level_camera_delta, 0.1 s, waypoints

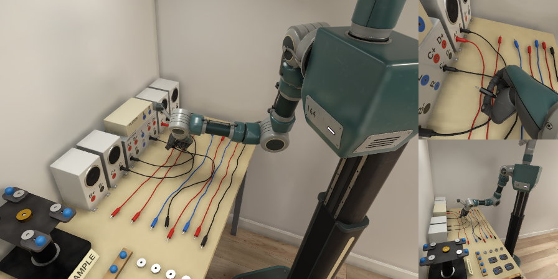R -122 717 885, -46 89 1, 50 25 83, 2, tips 18 34 106, 19 58 108, 7 45 64, -10 43 57, -22 42 51. Base. Camera 776, 3 60 80, 100 -4 0

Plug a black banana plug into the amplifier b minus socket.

R407531480495478503498t501508496i501491495m500500499r500501499l500500500 B500500500
